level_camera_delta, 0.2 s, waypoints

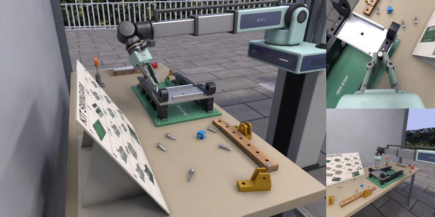R -43 309 901, 47 78 -41, -66 0 -75, 12. Base. Camera 1237, -1 43 91, 100 3 0

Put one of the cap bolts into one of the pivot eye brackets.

R500505500500500500488 B500500500
